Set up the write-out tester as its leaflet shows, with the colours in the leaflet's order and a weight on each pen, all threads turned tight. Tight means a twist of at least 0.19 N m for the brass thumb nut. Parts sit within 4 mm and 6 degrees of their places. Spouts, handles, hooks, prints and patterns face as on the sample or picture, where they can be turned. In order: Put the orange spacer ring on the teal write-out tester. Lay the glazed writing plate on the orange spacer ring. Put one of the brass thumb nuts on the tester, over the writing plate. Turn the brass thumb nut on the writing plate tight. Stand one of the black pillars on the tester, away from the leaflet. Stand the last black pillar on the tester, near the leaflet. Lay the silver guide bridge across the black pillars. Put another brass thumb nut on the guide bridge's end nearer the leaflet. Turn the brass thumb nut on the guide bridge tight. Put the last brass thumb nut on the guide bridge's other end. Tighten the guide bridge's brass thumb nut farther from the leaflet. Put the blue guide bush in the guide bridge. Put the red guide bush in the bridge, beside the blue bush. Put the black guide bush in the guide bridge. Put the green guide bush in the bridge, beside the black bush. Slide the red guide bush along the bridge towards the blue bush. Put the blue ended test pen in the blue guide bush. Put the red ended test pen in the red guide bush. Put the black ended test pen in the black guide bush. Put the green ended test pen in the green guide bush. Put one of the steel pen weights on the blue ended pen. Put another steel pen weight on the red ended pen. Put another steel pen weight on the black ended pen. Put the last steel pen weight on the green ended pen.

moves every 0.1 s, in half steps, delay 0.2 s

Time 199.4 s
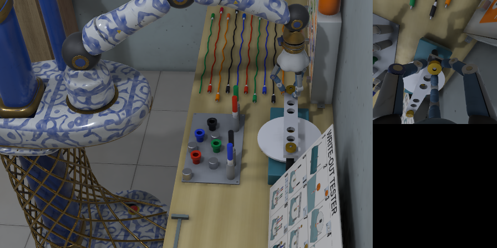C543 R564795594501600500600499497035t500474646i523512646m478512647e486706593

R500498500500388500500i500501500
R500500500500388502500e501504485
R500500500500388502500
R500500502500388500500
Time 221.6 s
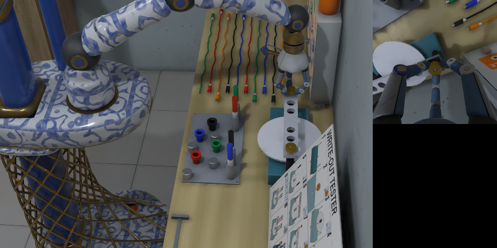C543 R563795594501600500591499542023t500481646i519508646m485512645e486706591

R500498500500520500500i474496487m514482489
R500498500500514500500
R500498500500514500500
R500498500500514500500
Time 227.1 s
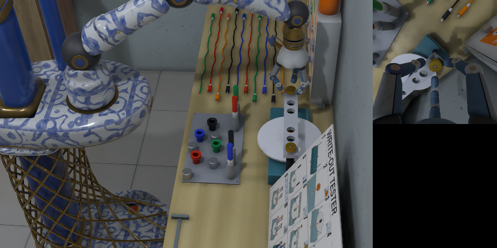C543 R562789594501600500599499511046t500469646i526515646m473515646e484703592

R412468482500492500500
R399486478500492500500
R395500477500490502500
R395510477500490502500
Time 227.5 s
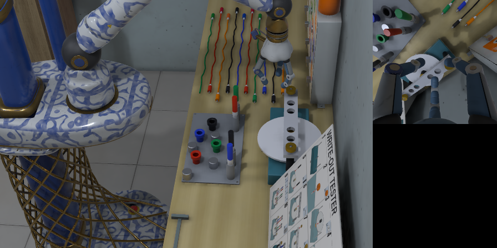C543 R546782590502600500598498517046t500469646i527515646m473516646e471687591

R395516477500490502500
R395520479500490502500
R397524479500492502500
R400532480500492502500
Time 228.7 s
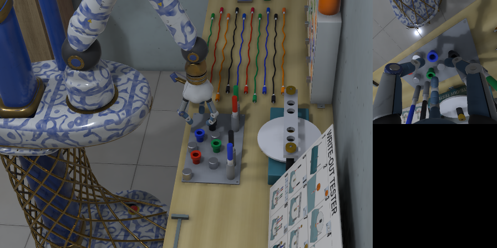C543 R493810579501600500593499537046t500469646i527515646m473516646e455675583

R500522500498498500500
R500512500
R500506500500500500500
hold
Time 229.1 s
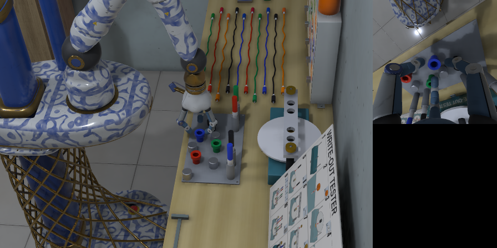C543 R493816579501600499592500538046t500469646i527515646m473516646e460678583

R500500500
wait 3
R500502498
R502506498
R502508498
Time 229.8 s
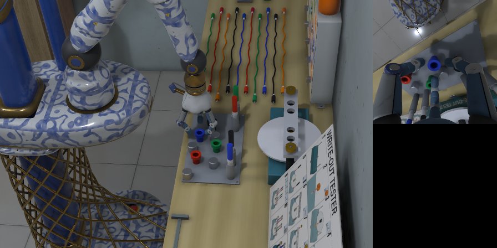C543 R493816579501600500593499538046t500469646i527515646m473516646e461679583

R500510498
R500510500
R500510500
R500508500
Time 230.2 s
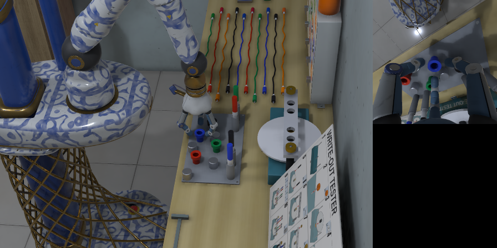C543 R493818578501600500593499538046t500469646i527515646m473516646e463680582

R500510500
R500508500
hold
hold
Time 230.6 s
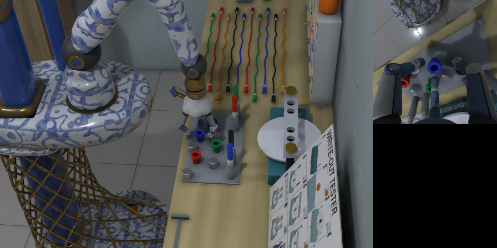C543 R493820578501600500593499538046t500469646i527515646m473516646e464682582

Rt500502500i498499500m502499500
Rt500505500i497498500m504498500
Ri497498500
Rt500504500i496498500m504498500
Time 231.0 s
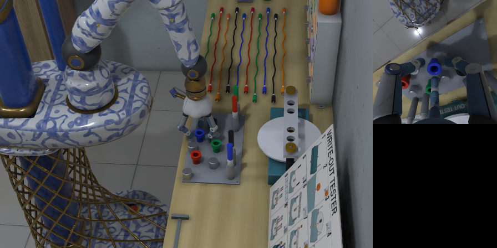C543 R493820578501600500593499538043t500471646i525514646m474515646e464682582

Rt500504500m504498500
Rt500504500i496498500m504498500
Rt500504500m504498500
Rt500504500i497498500m504498500
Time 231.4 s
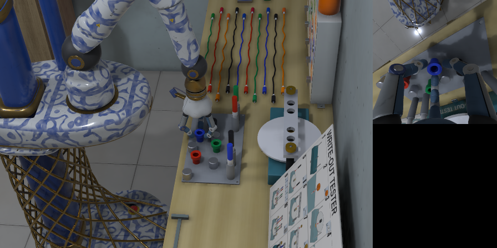C543 R493820578501600500593499538033t500476646i522512646m479512646e464682582

Rt500499500i497498500m504497500
Rt500501500i499500500m501499500
Rt500506498i494497498m506496497
Rt500512495i488494494m512493493
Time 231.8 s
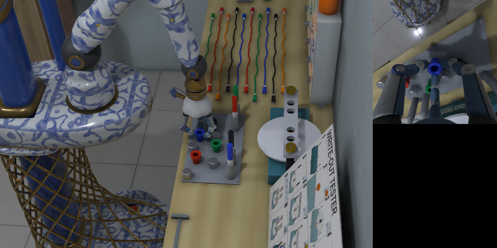C543 R493820578501600500593499538029t500477647i520511647m481511647e464681582

Rt500514494i484491492m516490491
hold
hold
hold
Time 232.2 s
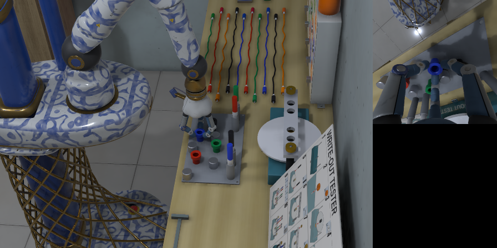C543 R493820578501600500593499538026t500479646i519510646m482511646e464682582

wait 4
R500486500500498500500
R502468500500494500500
R506442501500488500500
R515420501500482500500
R529408500500480500500
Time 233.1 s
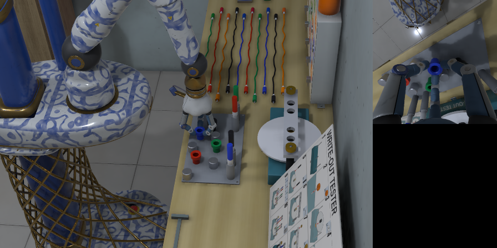C543 R493816578501600500591499541026t500479646i519510646m482511646e459677582

R545406501500478500500
R564414503500476502500
R577424504500474502500
R589436504500474500500
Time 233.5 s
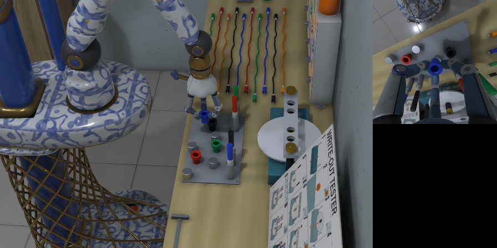C543 R500796579501600500584499554026t500479646i519510646m482511646e448671584

R595448505500476500500
R601458505500476500500i485492492m514490492
R605466504500476500500
R605472504500476500500
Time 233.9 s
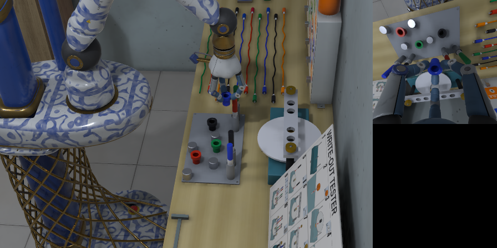C543 R519783580500600500573500569026t500479646i519510646m482511646e454675583

R606478506502476498500
R608486506502476498500
R607496504500476498500
R595516505500478498500
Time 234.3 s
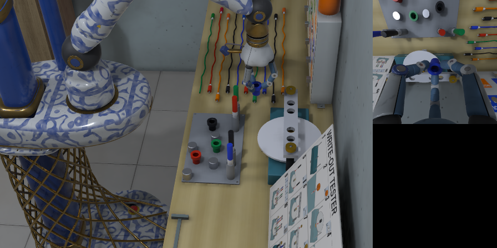C543 R542777581500600500559500581026t500479646i518510646m482511646e469685581

R577532504500480498500
R549544502500484498500
R525550501499488496500
R508540500
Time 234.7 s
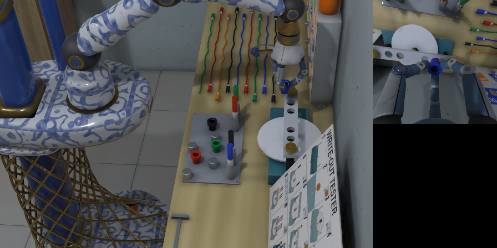C543 R560781582499600500546500589026t500479646i518510646m482511646e482701581

R502524500500498498500
R500512500
R500506500
hold
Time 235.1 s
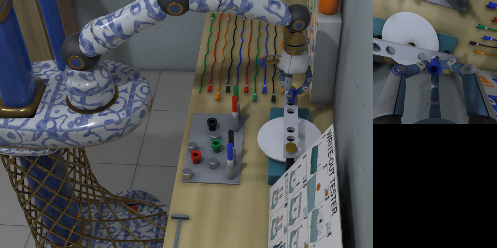C543 R562788582501600500542500591026t500479646i518510646m482511646e484703581

hold
hold
R500502500
R498506500
R498508500
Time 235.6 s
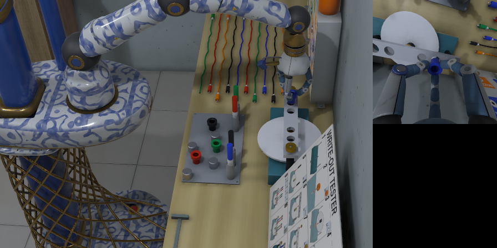C543 R562789582501600500542500591026t500479646i518510646m482511646e484703581

R500508498
R500508498m513490493
R500510500
R500512500
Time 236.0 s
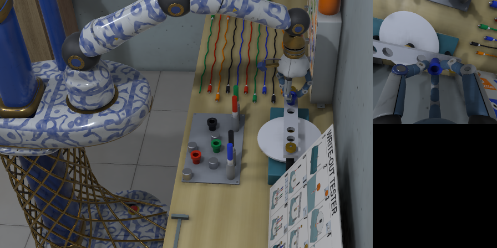C543 R562791582501600500542500591026t500479646i518510645m482511646e484704581

R500510500
R498508500
R498510500
R500510500
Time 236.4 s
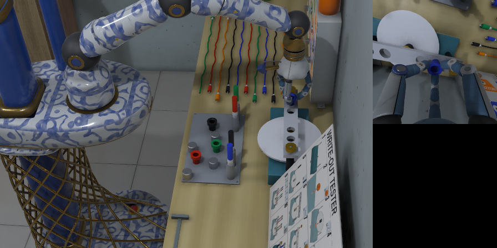C543 R562793582501600500542500591026t500479646i518510645m482510646e485705580

R500510498
R500506498
hold
hold
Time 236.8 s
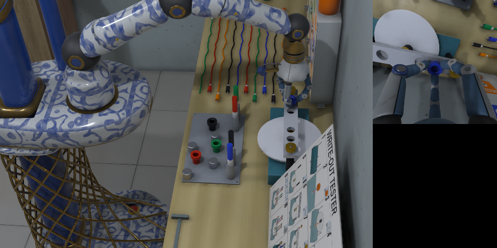C543 R562795582501600500542500591026t500479646i518510645m482510646e485705580

R500500500t500510496i489494495m511493495
Rt500503499i496498499m504497499
Rt500499500i501500500m499500500
Rt500499500i501500500m499500500
Rt500498499i501501499m499501499
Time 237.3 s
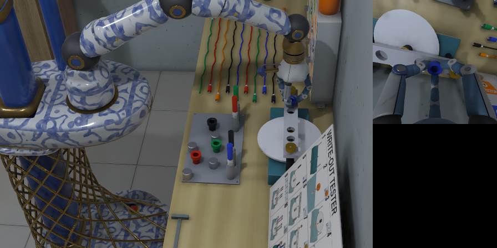C543 R562795582501600500542500591027t500479646i519511646m481511647e485705580

Rt500498499i502501499m498501499
Rt500495500i504502500m495502500
Rt500495501i505503501
Ri503502501m497502501
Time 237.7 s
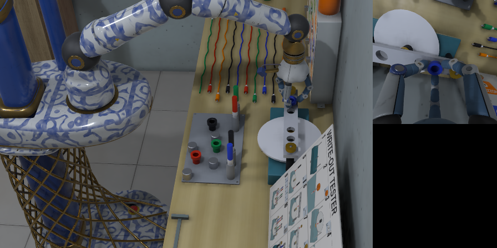C543 R562795582501600500542500591032t500476646i521512645m479512646e485705580

Ri502501501
Rt500499500m499501500
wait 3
R498486498t500498500i502501500m498501500
R493472497
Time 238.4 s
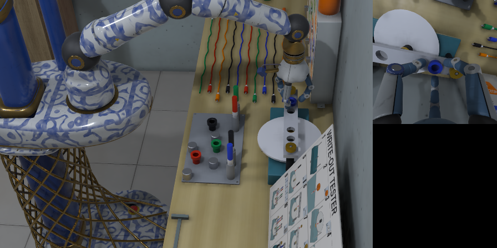C543 R562795582501600500542500591042t500471647i525514647m475514647e485705580

R471466490500498500500
R447468481500496500500
R422476471500496500500
R407486466500496502500
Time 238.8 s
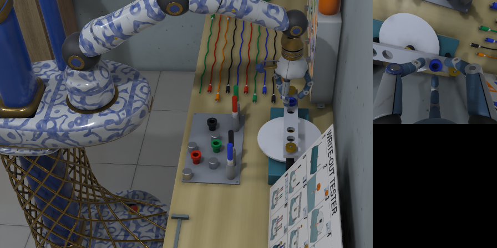C543 R558790580501600499541500591046t500469647i527515647m473515647e480697579

R401496466500494502500
R400502464500494502500
R400506464500494502500
R400508464500494502500
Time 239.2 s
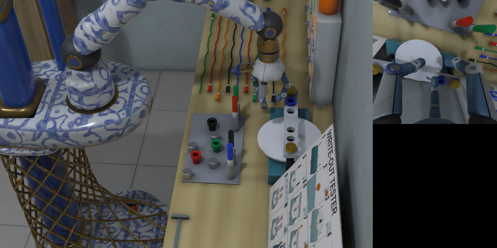C543 R539788573502600500537500593046t500469647i527515647m473515647e465684575

R401510466500494502500
R403514465500494502500
R405522465500496502500
R405530465500496502500
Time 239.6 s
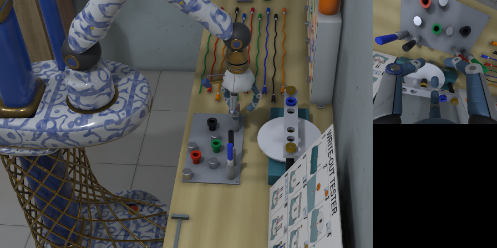C543 R517790565502600500533500594046t500469647i527515647m473515647e453675573

R411540468500494502500
R418552470500494502500
R438562476500496502500
R456566485500496500500
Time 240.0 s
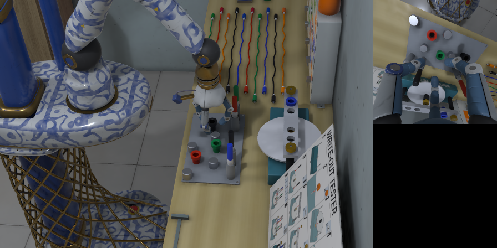C543 R498797558501600500530499596046t500469647i527515647m473515647e446673570

R476562493498496500500
R489552496
R496536501
R498522500500500500500
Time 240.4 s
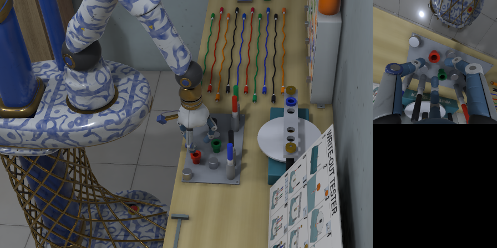C543 R489811555501600500527500596046t500469647i527515647m473515647e453678565

R500510500
R502506500
hold
R500500500
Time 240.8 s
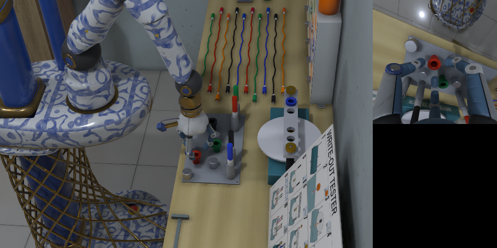C543 R489815555501600500527500596046t500469647i527515647m473515647e455680564

hold
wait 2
R500502500
R500506498
R500510498
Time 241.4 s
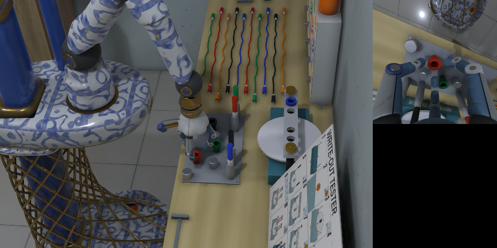C543 R489816555501600500527500596046t500469647i527515647m473515647e455680564

R500510498
R500510500
R500510500
R500510500
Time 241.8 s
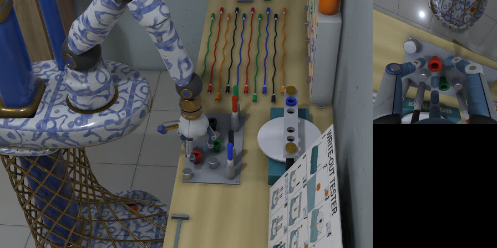C543 R489818555501600500527500596046t500469647i527515647m473515647e457681563

R500508500
R500506500
hold
hold
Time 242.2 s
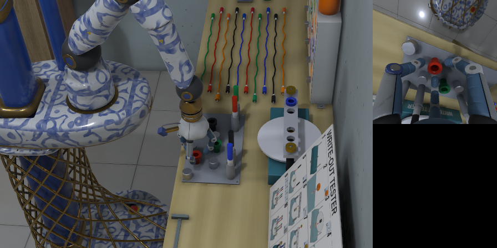C543 R489820555501600500527500596046t500469647i527515647m473515647e459683563

Rt500503500i497499500m503499500
Rt500505500i496497500m504498500
Rt500505500i496497500m504498500
Rt500505500i496497500m504497500
Rt500505500i495498500m504497500
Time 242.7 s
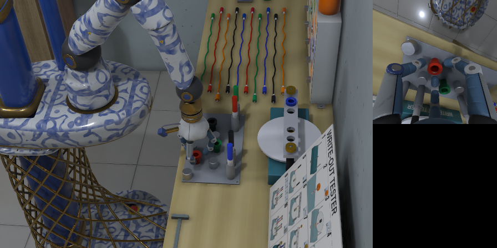C543 R489820555501600500527500596039t500473647i524514647m476514647e459683563

Rt500505500i495498500m504497500
Rt500505500i495498500m505498500
Rt500501499i498499499m502499499
Rt500505497i492495496m508496496
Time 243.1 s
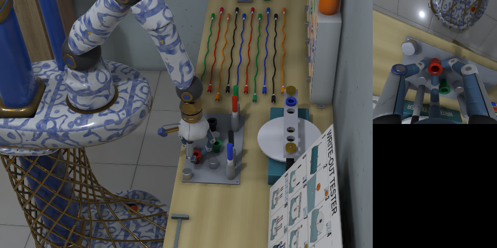C543 R489820555501600500527500596030t500478647i520512647m479512647e459683563

Rt500510495i486492493m514492493
Rt500513494i483491491m516490491
Rt500512495m516491492
hold
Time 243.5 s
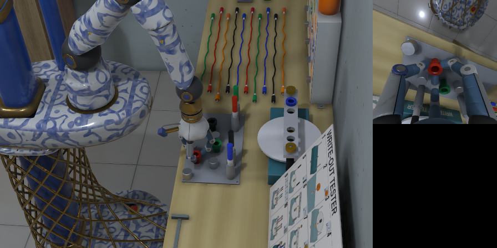C543 R489820555501600500527500596027t500479646i519510646m481511646e459683563

R500500500
hold
hold
hold
hold
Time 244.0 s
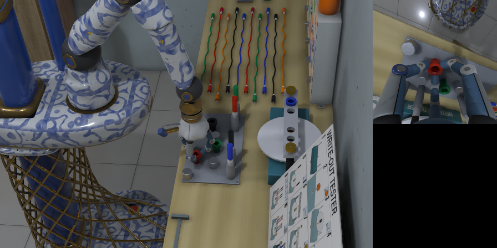C543 R489820555501600500527500596026t500480646i519510646m481511646e459683563

R500486500500498500500
R502468500
R509444502500498500500
R517424505500498500500
R535414509500496500500
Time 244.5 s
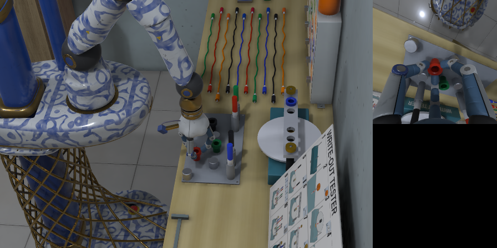C543 R490814555501600500526500597026t500480646i519510646m481511646e454679565

R553412511500494500500m514490492
R571422516
R584436521502496502500
R593448523502494502500
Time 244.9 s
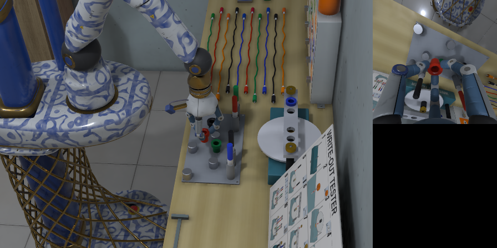C543 R500795557501600499523500597026t500480646i518510646m481510646e446673570

R597458525500494500500e541518510
R599466524500496498500
R601474526500496498500
R601478524500494500500
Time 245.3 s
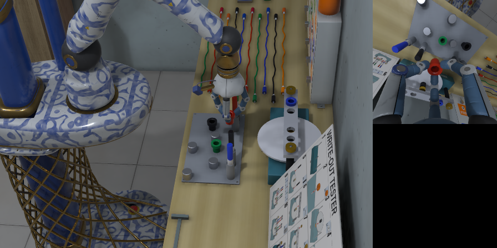C543 R521786563500600500519500598026t500480646i518510646m481510646e455677572

R603480525500494498500
R604484527500496498500
R601488526500496498500
R593500523500496498500m515492493
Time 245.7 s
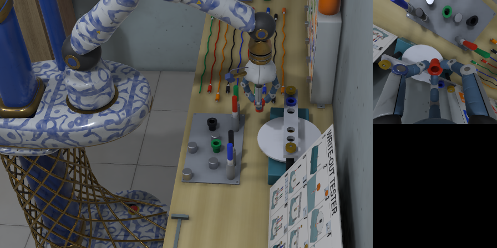C543 R543781568500600500515500599026t500480646i518510646m481510646e468687573

R580510520500496498500
R556526513
R532536508500498498500
R513530503
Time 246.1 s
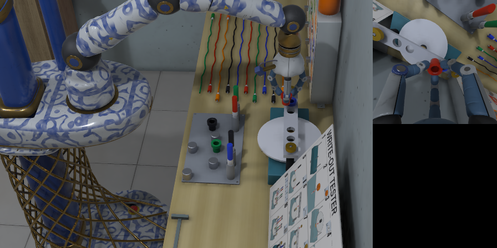C543 R559783573500600500513500599026t500480646i518510646m481510646e481700575

R504520499
R500512498
hold
R500502500
